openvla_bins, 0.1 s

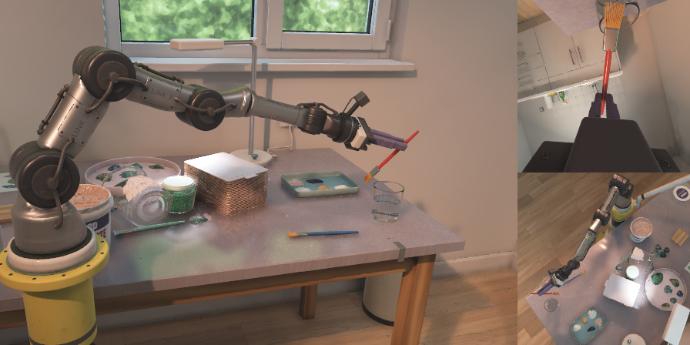R 340 -69 1128, 92 21 32, -12 -65 75, 8. Camera 541, 4 -94 -34

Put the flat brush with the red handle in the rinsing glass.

139 124 131 136 133 119 1
